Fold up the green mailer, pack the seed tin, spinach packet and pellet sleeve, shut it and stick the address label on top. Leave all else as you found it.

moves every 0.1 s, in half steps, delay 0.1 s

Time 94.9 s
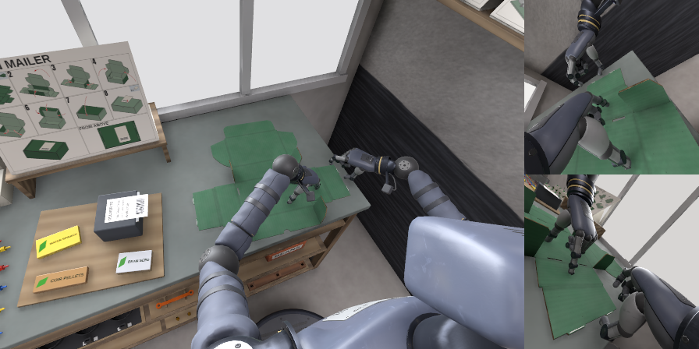C554 R585694400459588522422453543040t515509616i515584617m506543574r490540566l479539560e656664310 L553697377500600499415499448072t515513623i515394623m506457574r490460566l478461559e488663302

R486506497
R485504499 Li501500500
R489504502t502500500 Li502500500
R489494502 Lt501498501
R489484500t504501500 Lt502498501
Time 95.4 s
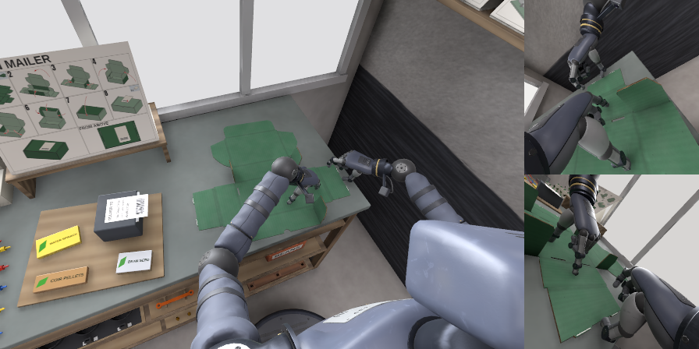C554 R584695399460589522422454543041t512508616i515584617m506543574r490540566l479539560e655664310 L553698376500600500415500448073t514514622i514395623m506457574r490460566l478461559e488663302

R489476500t505503499 L496526499t502497501
R485472499 Li502499500
R482472498t506504499 Li502500500
R475474498t507505499 Lt501496501i502501500
R470476496t508505499 Li503503501
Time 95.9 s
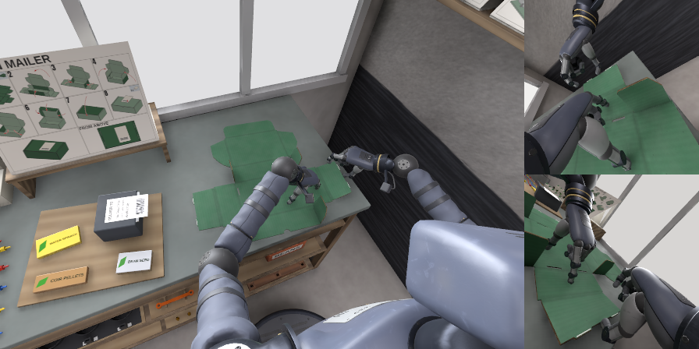C554 R582688399460589523422454542042t511507616i515584617m506543574r490540566l479539560e657662311 L553698377500600501415501448073t515514622i515395623m506457574r490460566l478461559e488664302

R464480494 Li503504502
R458486492t509506498 Lt502495501i503506502
R452492492t510505499 Lt502494502i503508503
R450500491 Li503509503
R454506492t507500501 Lt502493501i503511503
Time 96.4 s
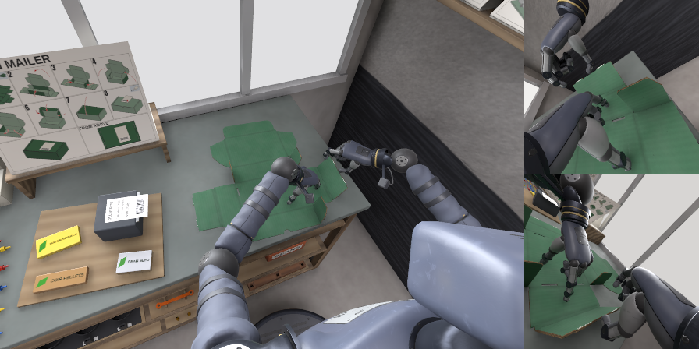C554 R574680397460589523422454542035t517514613i515584617m506543574r490540566l479539560e656661314 L553698377500600501415501447073t515514622i515395624m506457574r490460566l478461559e488664302

R472512496t504497502 Li503512503
R489512500t501494503 Lt501494501i503513503
Rt499491503
R499512504t498489503
Rt497488502 L497526497
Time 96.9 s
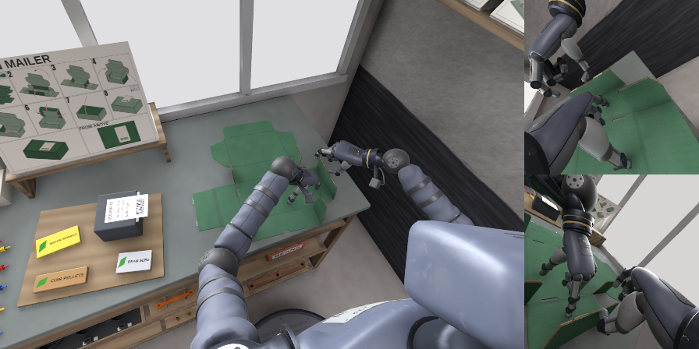C554 R569679395459588522422453542032t521517614i515584617m506543574r490540566l479539560e654662314 L553697377500600501415501447072t516513622i516396624m506457574r490460566l478461559e488663302

R501514503t496487502
R499516502t496486502 Lt500494501i502513503
Rt495486502
Rt495486502
Rt496487501 Lt500495501
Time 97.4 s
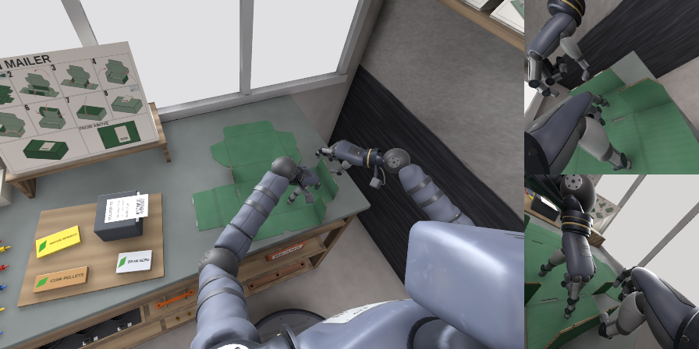C554 R569678395459588522423453543037t516512615i515584617m506543574r490540566l479539560e655662314 L553697377500600501415501447072t515513622i515396624m506457574r490460566l478461559e488663302

Rt497488501
R499522504
Rt500492501 Lt500495501
Rt501494501
Rt503496501
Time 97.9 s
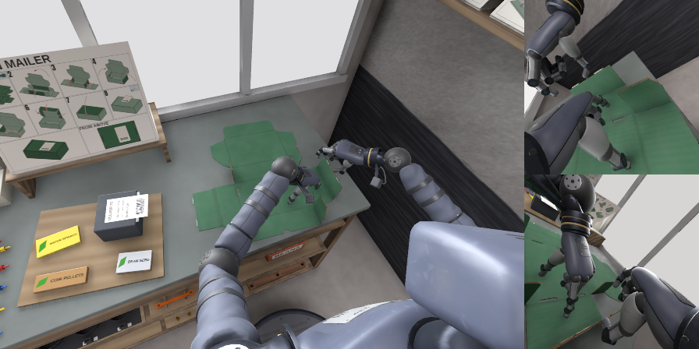C554 R570678396460589522422454543042t511507614i515584617m506543574r490540566l479539560e655662315 L553697377500600501415501447071t515513622i515396624m506457574r490460566l478461559e488663302

hold
Rt504498501
Rt504497501
Rt504496501
Rt504496501
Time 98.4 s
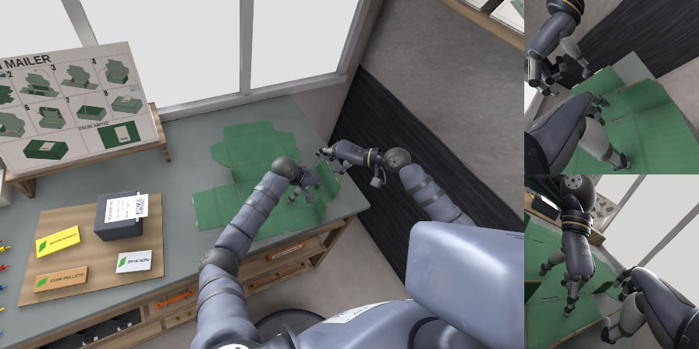C554 R570678396460589522422454543040t513509613i515584617m506543574r490540566l479539560e655662315 L553697377500600501415501447071t515513622i515396624m506457574r490460566l478461559e488663302

Rt503495501
Rt503494501
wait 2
Rt502493502
hold
Rt502492501 Lt499495501
hold
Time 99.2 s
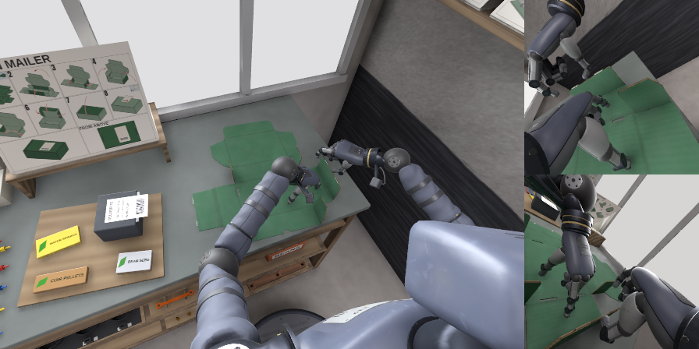C554 R569678396459589522422454542039t515509613i515584617m506543574r490540566l479539560e655662315 L553697377500600501415501447071t515513622i515396624m506457574r490460566l478461559e488663302

hold
Rt502492501
Rt502491501
hold
hold
